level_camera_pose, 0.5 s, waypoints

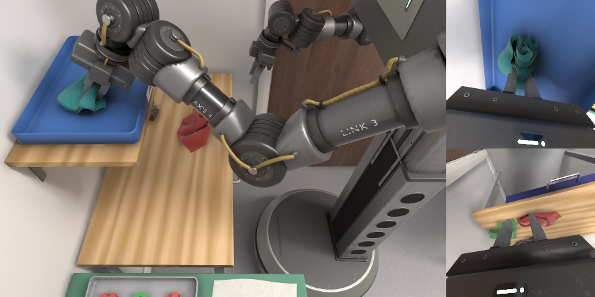R 85 621 785, -31 95 1, -2 0 -100, 36. L -278 402 468, -59 81 6, 80 59 -9, 15. Base. Camera 1557, -2 79 61, 100 2 0
R521655446469595501498500400036 L430601367441581506580559491015 B500500500

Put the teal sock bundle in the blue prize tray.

R521655446470595501498500400036 L433601367442581506581558491013
